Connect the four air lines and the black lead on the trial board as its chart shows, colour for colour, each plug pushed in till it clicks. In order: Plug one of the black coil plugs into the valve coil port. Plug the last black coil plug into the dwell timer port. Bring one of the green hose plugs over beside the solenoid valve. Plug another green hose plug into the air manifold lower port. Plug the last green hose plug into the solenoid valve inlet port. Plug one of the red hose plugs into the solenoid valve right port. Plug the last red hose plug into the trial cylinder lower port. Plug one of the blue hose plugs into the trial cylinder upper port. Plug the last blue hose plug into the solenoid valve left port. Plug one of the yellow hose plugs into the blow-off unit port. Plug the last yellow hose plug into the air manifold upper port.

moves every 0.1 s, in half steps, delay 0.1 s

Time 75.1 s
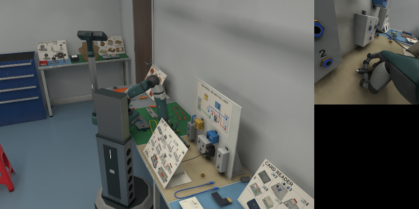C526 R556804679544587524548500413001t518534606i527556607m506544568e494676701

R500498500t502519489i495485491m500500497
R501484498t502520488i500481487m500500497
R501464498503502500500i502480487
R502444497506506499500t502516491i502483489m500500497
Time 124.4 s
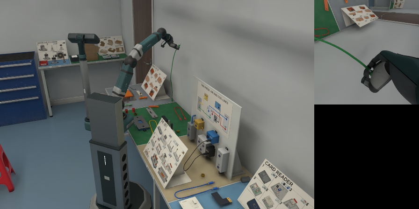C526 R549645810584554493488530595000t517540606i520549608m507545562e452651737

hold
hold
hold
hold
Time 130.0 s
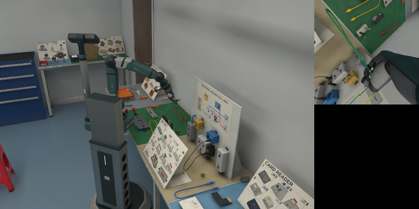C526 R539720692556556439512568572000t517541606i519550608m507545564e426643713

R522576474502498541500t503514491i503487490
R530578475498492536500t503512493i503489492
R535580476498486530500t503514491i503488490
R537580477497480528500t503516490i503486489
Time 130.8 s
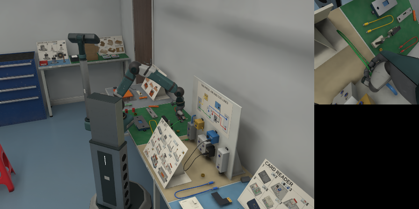C526 R552755682540575447467566567000t517541606i519550608m507545564e467655706

R518576459500486507500t503515490i503486489m500500501
R511572451499490502500t503517489i503485488
R504566441498496496500
R495554432496502492500
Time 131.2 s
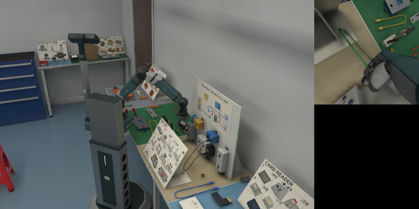C526 R555771672542575449460566564000t517541606i520550608m507545564e477662700

R490546426495506486500t503516490i503486489
R485544422493510485500
R483546425493510485500
R488550439495508486500i503486488
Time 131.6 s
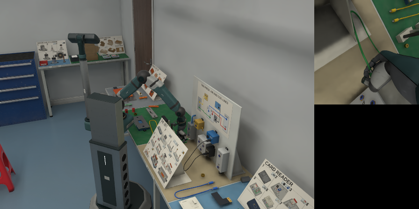C526 R552782655545569444470571563000t517541606i519550608m507545564e479666693

R494554454495506489500t504521485i505479481
R499546474498504493500m500500499
R500526490
hold
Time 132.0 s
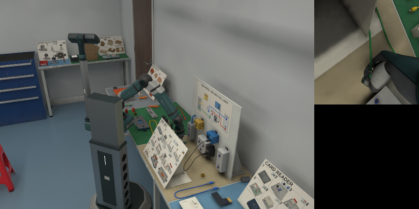C526 R552791649547565441476574562000t517541606i520550608m507545564e482670688

Rm500500499
hold
R500500500
hold
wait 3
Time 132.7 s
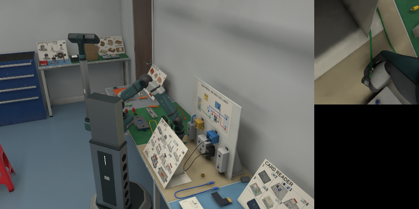C526 R552791649547565440476574562000t517541606i520550608m507545563e482670688

hold
hold
hold
hold
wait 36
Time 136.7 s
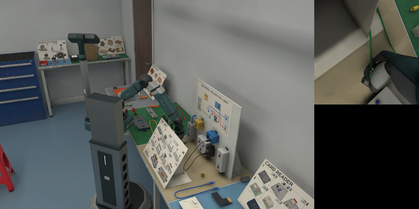C526 R552791649547565440476574562000t517541606i520550608m507545563e482670688

hold
hold
hold
hold
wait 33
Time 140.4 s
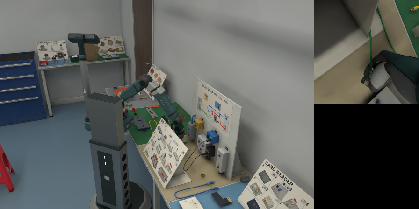C526 R552791649547565440476574562000t517541606i520550608m507545563e482670688

hold
hold
hold
hold
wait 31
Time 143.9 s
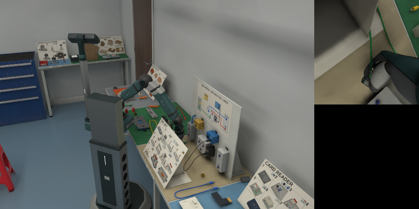C526 R552791649547565440476574562000t517541606i520550608m507545563e482670688

hold
hold
hold
hold
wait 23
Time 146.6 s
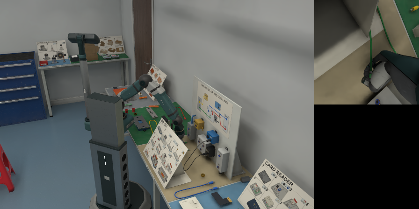C526 R552791649547565440476574562000t517541606i520550608m507545563e482670688

hold
hold
hold
hold
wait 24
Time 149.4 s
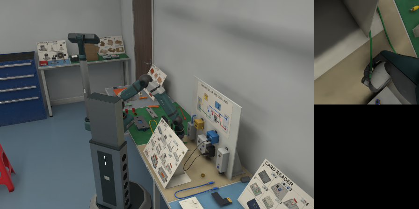C526 R552791649547565440476574562000t517541606i520550608m507545563e482670688

hold
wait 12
R502500501
R506502509500498500500
R511502518500496500500
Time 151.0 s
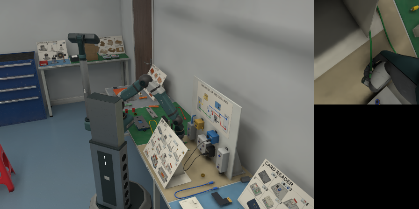C526 R552791649547565441476574562000t517541606i520550608m507545563e482670688

R518502526500494500500
R522504531500492500500
R522504531500492500500
R522504531500492500500
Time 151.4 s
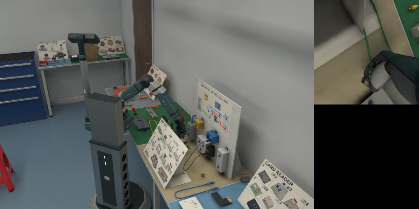C526 R557792655550565443472574561000t517541606i520550608m507545563e484672691

R517504527500494500500
R513502519500496500500
R509500511
R504500505
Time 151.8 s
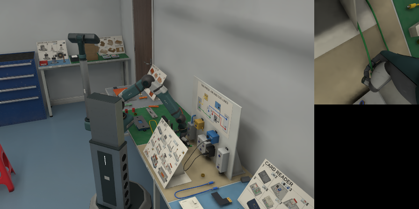C526 R560792660552565445470574560000t517541606i520550608m507545563e486672693

hold
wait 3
Rt503516489i504483486m500500501
Rt501500501i500502498m499501504
Rt497479506i496523504m499499508
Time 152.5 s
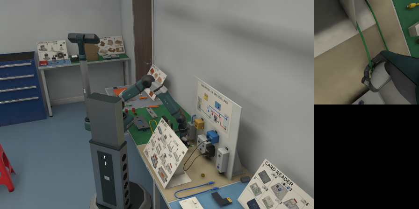C526 R560792660552565445470574560000t517541606i520550608m507545563e486672693

Rt498473506i496529504m499499509
Rt498476504i496532503m500499507
Rt500486501i498522500m500500505
Rt500494500i498515499
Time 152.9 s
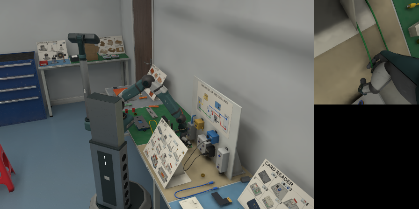C526 R560792660552565445470574560031t515517611i515581612m506544573e486672693

hold
Rt500499499i500501500
Ri501493501m500500499
Ri501491501
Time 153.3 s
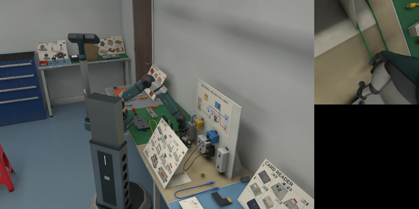C526 R560792660552565445470574560040t515513611i514590611m506544575e486672693

Ri501492501
Ri500495500
Ri500497500
hold
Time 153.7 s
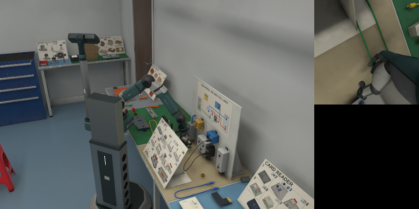C526 R560792660552565445470574560035t515513611i515581612m506544574e486672693

hold
hold
hold
hold
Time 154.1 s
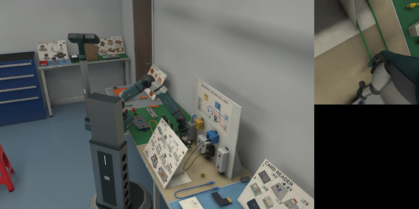C526 R560792660552565445470574560035t515513611i515580612m506544574e486672693

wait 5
Ri501500499
Ri501501499
hold
Ri500501500
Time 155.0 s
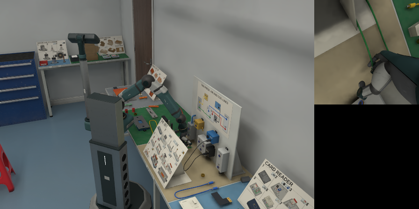C526 R560792660552565445470574560035t515513611i516581611m506544574e486672693

hold
hold
hold
Rm500499501
hold
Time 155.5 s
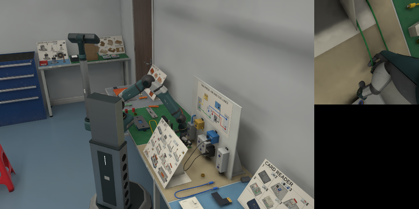C526 R560792660552565445470574560035t515513611i516582612m506543575e486672693

Ri499500501
hold
hold
Rm500501499
Rt500498503i500502505
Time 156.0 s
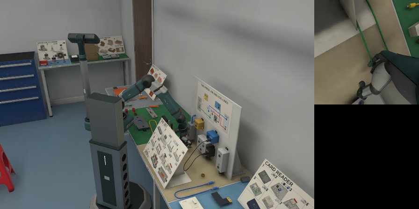C526 R560792660552565445470574560035t515513611i515582612m506543575e486672693

R501498496t501494510i500512514
R504496491t501490513i500510512
Rt500493510i501505506
Rt502496504
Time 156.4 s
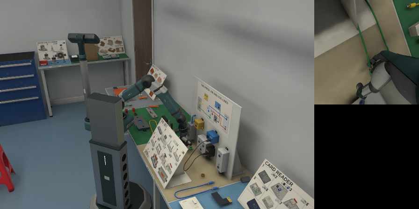C526 R560792659552565445470574560049t516505622i514593625m506544574e486673693

R501500498
Rt501498500
Rt498499500
hold
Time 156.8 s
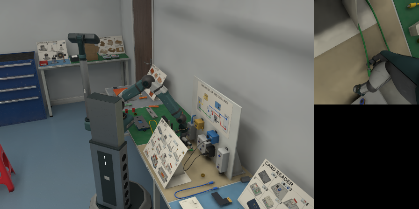C526 R561792659552565445470574560051t517502624i515592626m506544574e486673693

R495498506t498500500
R492494514
R487490521500498500500
R485488524500496500500
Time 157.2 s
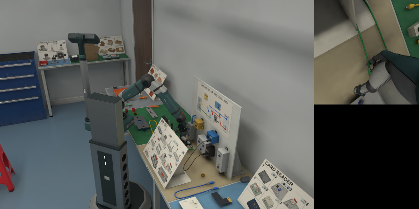C526 R559791661552565445470574560051t515502624i515592626m506544574e485671694

R487484525500496500500
R486482527500496500500
R485480524500496500500
R486476522500496500500
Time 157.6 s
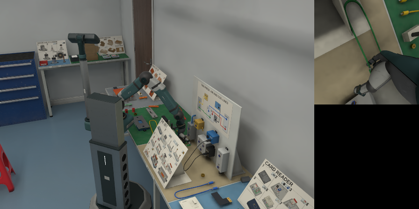C526 R556787666554565447468574559051t515502624i515592626m506544574e481667697

R490476517
R489478515502498501500
R493484510
R499492504500498500500
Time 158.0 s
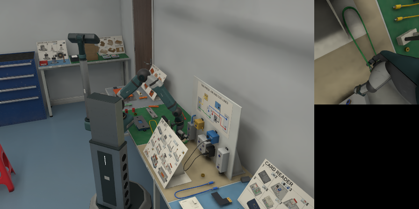C526 R554783669555565448467574558051t515502624i515592626m506544574e478664699

hold
R500502500
hold
hold
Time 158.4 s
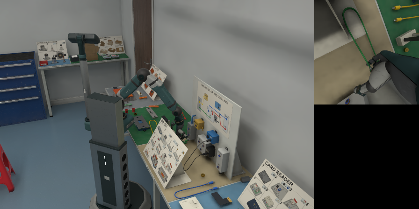C526 R554782670555565448467574558051t515502624i515592626m506544574e478663699

R501500498t500499500i500501500
R501504491501502506500t500490500i500509499
R503508485503504510500
R505512479503504512500t500493500i500507500
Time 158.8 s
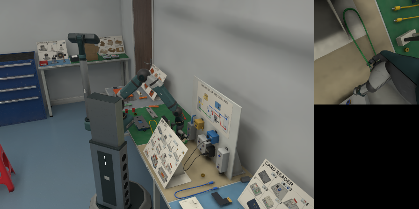C526 R554783668552567448465573559062t515494624i515599625m506544574e479664698

R504516474504506515500
R506518472505506516500
R506518472505506516500
R504518474505506516500
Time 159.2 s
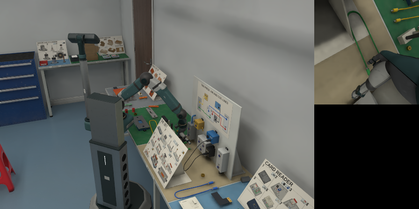C526 R555787662542575449459566563065t515493624i515601625m506544574e484670694

R504516474505506514500
R504514478505504511500
R505510484503504510500
R501506491
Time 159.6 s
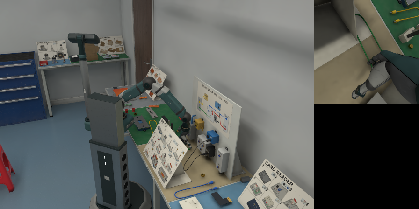C526 R556790658533580450456560567065t515492624i515601625m506544574e489676691

R500502497
R496492505500498500500
R493486512
R490482517500498500500
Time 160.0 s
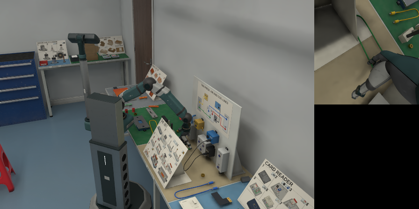C526 R555789659532580450455559567065t515492624i515601625m506544574e488676691

R487480521500496500500
R490478520
R493482517500498500500
R496490509
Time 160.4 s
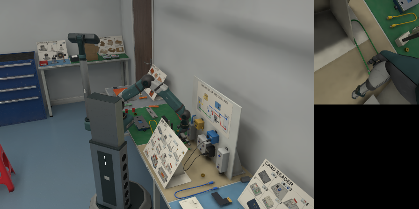C526 R553785663534580451454560566065t515492624i515601625m506544574e485671694

hold
hold
R499480504498514493500t500506500i500494500
R497460510497528488500t500512499i500488499
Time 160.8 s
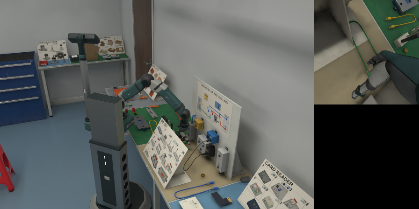C526 R553783663533579449457561567063t515494624i515600625m506544574e484670694

R494448515496538482500t500512497i500488497
R495444516498544479500t500510492i500489489
R493444520499546477500t501512485i501488483
R490446520502546477500t501510485i501490486
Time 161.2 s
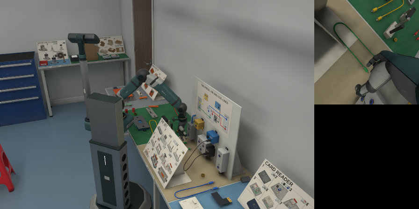C526 R551771666527574438490566574038t516510617i516582615m506544574e475661699

R489450522505546476500t501511489i501490492
R490454525507546478500t501511495i501490498
R488458526509546477500t501508498i501495499
R487462528510546475500t500503500i500495500
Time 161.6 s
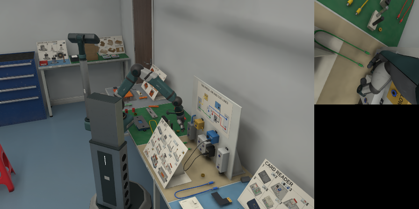C526 R548761671517573434527561574019t517523606i517570608m506544574e465654703

R487464528512544477500i500497500
R487468528515544476500
R488472531518544476500t500503500
R488476531519542477500t501504499i500499500
